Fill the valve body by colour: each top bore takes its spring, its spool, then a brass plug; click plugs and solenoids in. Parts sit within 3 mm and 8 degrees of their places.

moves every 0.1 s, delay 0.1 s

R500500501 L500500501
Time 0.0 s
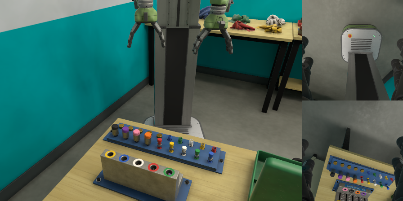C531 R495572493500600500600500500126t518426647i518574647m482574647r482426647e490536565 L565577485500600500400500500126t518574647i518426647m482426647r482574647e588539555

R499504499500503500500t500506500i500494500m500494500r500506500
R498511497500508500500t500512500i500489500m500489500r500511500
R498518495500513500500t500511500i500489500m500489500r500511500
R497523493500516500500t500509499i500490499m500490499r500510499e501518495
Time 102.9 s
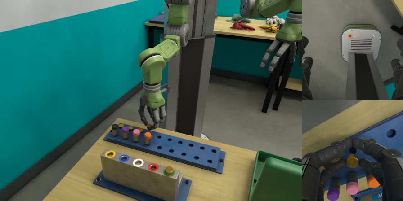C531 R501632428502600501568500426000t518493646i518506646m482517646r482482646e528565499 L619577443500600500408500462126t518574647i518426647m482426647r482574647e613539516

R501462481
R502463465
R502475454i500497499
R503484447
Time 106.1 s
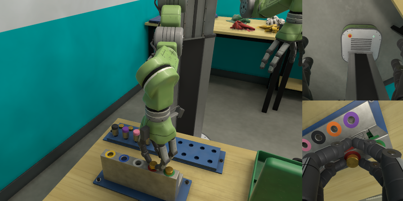C531 R504615364502600501568500426000t518493646i518506646m482517646r482482646e515555439 L619577443500600500408500462126t518574647i518426647m482426647r482574647e613539516

R500499501i500497498
hold
Ri500497499
Ri500497499
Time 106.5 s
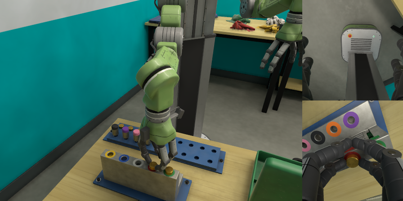C531 R504616364502600501568500426000t518493646i518506646m482517646r482482646e515555439 L619577443500600500408500462126t518574647i518426647m482426647r482574647e613539516

hold
R501498502
hold
hold
hold
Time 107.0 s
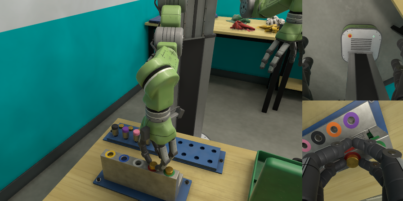C531 R504616364502600501568500426000t518493646i518506646m482517646r482482646e515555440 L619577443500600500408500462126t518574647i518426647m482426647r482574647e613539516

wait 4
R500498501
Rt500499500i500500499m500498499r500503499
R501497501t500492500i500508500m500502500r500499500
R501495502t500487501i500514501m500504501r500497501
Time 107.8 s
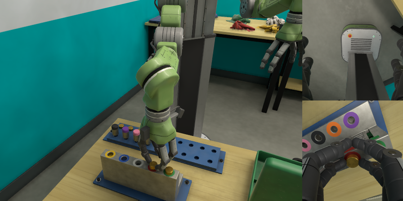C531 R504616364502600501568500426000t518492646i518507646m482517646r482482646e515555439 L619577443500600500408500462126t518574647i518426647m482426647r482574647e613539516

R500486506t500488501i500514502m500504501r500497501
R498479513i500509501
R494487530500501500500m500502500
R491500547r500499500
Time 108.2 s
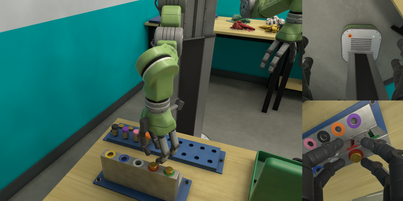C531 R504611366502600501568499426025t518480647i518520647m482521647r482479647e515555441 L619577443500600500408500462126t518574647i518426647m482426647r482574647e613539516

R490508557501502500500
R490509558
R489509558
R489510558501502501500
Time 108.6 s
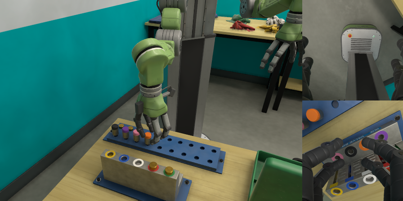C531 R499613390502600501566499425027t518479647i518521647m482522647r482478647e516562460 L619577443500600500408500462126t518574647i518426647m482426647r482574647e613539516

R490510558
R490510558501502500500
R489510557
R489513556501502500500
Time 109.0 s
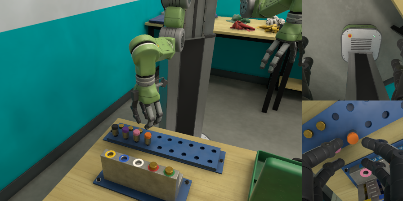C531 R495617413502600501564499423027t518479647i518521647m482522647r482478647e521565481 L619577443500600500408500462126t518574647i518426647m482426647r482574647e613539516

R491524548
R493537538
R497542521
R499540508
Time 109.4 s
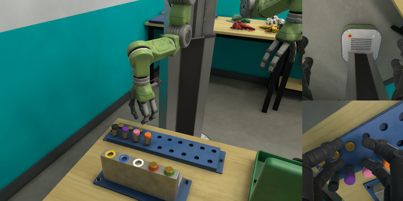C531 R492628431502600501563500422027t518479647i518521647m482522647r482478647e529564496 L619577443500600500408500462126t518574647i518426647m482426647r482574647e613539516

R499532501
R500522501
R500510501
hold
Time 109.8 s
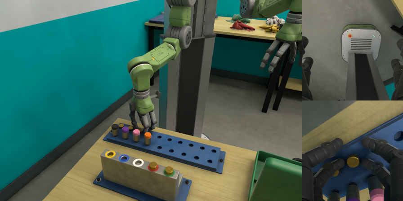C531 R491640432502600502563500422027t518479647i518521647m482521646r482479647e530565496 L619577443500600500408500462126t518574647i518426647m482426647r482574647e613539516

hold
R501502501
Rt500503500i500497500m500497500r500502500
Rt500506500i500495500m500495500r500505500
Ri500495500
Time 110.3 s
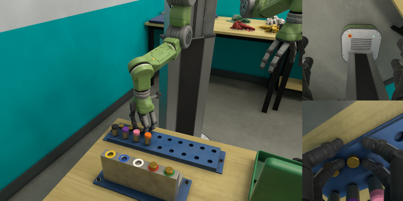C531 R491640432501600501563500422026t518479647i518521647m482521646r482479646e530565496 L619577443500600500408500462126t518574647i518426647m482426647r482574647e613539516

R501502501500499500500t500506500i500494500m500495500r500505500
R501502501500498500500t500506500i500495500m500495500r500505500
Rt500506500i500495500m500501500r500499500
R500502502501499499500t500506500i500495500m500501500r500499500
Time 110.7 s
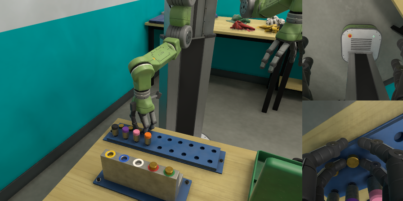C531 R491640432501600501564500423011t518487647i518515647m482518647r482482647e530565497 L619577443500600500408500462126t518574647i518426647m482426647r482574647e613539516

R500502502501499499500t500506500i500494500
R500501502500498499500t500505500i500495500
Ri500495500
Rt500502499i500497499m500498500r500502500
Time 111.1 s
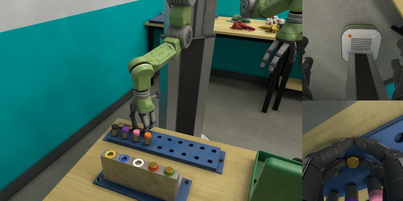C531 R491640432501600501565500424000t518494647i518509647m482518646r482482646e530565496 L619577443500600500408500462126t518574647i518426647m482426647r482574647e613539516

R500501501501499500500t500506496i500492495m500491497r500509497
R500501501501498500500t500504498i500495498m500495499r500505499
Ri500496498
Rm500496499
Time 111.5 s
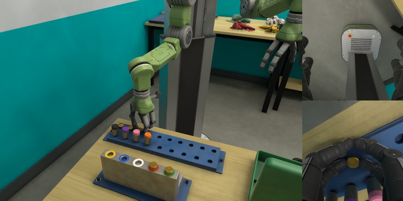C531 R491640432501600501567500426000t518495646i518508646m482517646r482483646e530565496 L619577443500600500408500462126t518574647i518426647m482426647r482574647e613539516

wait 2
Rt500502498i500496498
R501500501500499500500
R501499501
R500497501
R500495501t500503499
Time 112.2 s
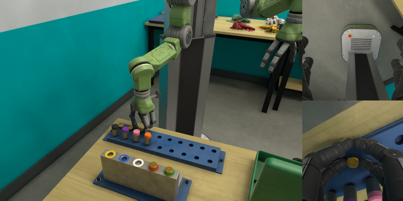C531 R491640432501600501568500426000t518495646i518508646m482517646r482483646e530565497 L619577443500600500408500462126t518574647i518426647m482426647r482574647e613539516

R500492501
R500482501
R500471499
R500461491
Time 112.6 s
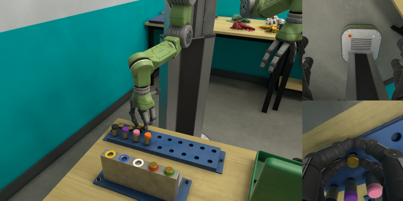C531 R491635432501600501568500426000t518495646i518508646m482517646r482483646e530565497 L619577443500600500408500462126t518574647i518426647m482426647r482574647e613539516

R501457481
R501464466
R501475454t500502499i500497499
R502484447
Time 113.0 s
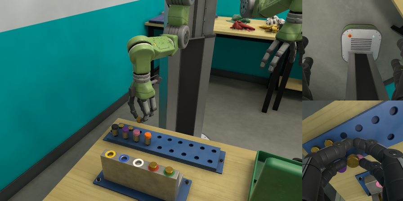C531 R492619422501600501568500426000t518495646i518508646m482517646r482483646e526565492 L619577443500600500408500462126t518574647i518426647m482426647r482574647e613539516

R502488445500500499500
R502489446
R502488446
R502488447
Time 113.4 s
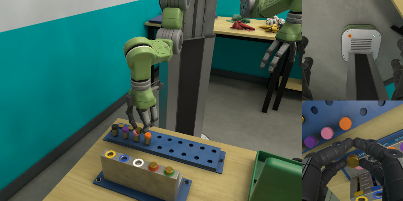C531 R492615399501600502568500427000t518495646i518508646m482517646r482483646e518564472 L619577443500600500408500462126t518574647i518426647m482426647r482574647e613539516

R502488447
R502489448
R502491451
R502500465
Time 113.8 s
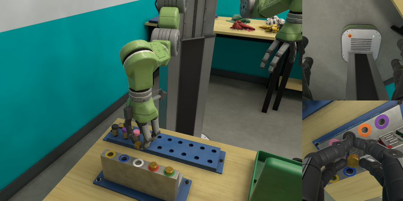C531 R493610376501600502568500426000t518495646i518508646m482517646r482483646e513559451 L619577443500600500408500462126t518574647i518426647m482426647r482574647e613539516

R501509480
R500509493
hold
hold
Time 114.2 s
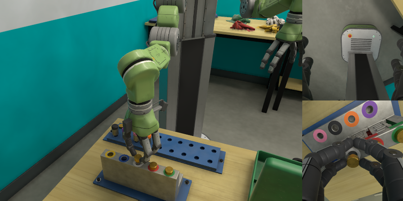C531 R493613368502600502568500426000t518495646i518508646m482517646r482483646e511555442 L619577443500600500408500462126t518574647i518426647m482426647r482574647e613539516

hold
Rt500503499
hold
R501502502
R501504502
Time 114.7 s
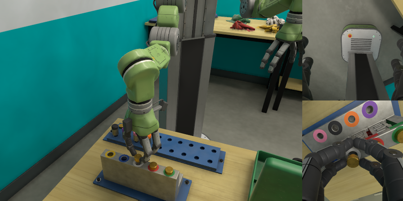C531 R493613368502600501568500426000t518495646i518508646m482517646r482483646e511555442 L619577443500600500408500462126t518574647i518426647m482426647r482574647e613539516

R501506502
R500506501
hold
hold
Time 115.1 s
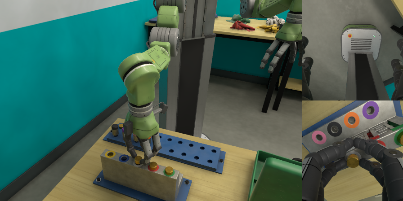C531 R493615368502600501568500426000t518495646i518508646m482517646r482483646e511556442 L619577443500600500408500462126t518574647i518426647m482426647r482574647e613539516

Rt500502499
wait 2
Rt500498500i500501499m500498499r500502499
Rt500489500i500509500m500501500r500499500
R501497501t500484500i500514500m500504500r500496500
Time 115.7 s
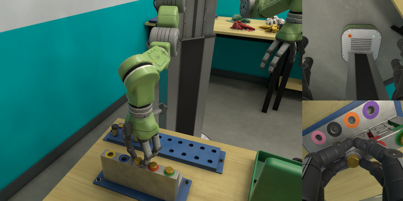C531 R493616368502600501568500426000t518495646i518508646m482517646r482483646e511556442 L619577443500600500408500462126t518574647i518426647m482426647r482574647e613539516

R500495502i500512501r500496500
R500486506
R498480513
R495487530500501500500
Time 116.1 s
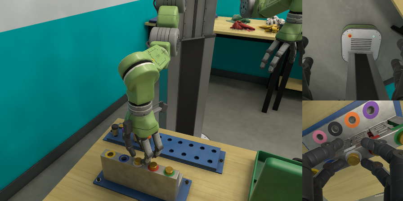C531 R493613369502600501568500427026t518479646i518521646m482521646r482479647e511556443 L619577443500600500408500462126t518574647i518426647m482426647r482574647e613539516

R492500547
R491507557501502500500
R490508558
R490509558501502500500
